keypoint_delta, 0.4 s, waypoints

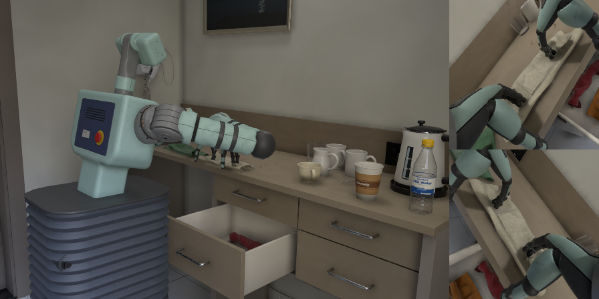R 23 404 1681, -2 100 -4, 56 5 83, 71, tips 13 -3 104, 18 81 105, 4 81 105. L -78 403 1789, -4 100 -2, -86 -5 -50, 71, tips 13 3 105, 18 -81 106, 4 -81 105. Base. Camera 1259, 0 20 98, 100 -2 0

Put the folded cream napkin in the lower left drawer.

R495501495504501507499498499t500500500i500499500m500501500 L494501495500501500508498505t500500500i500500500m500500500 B500500500
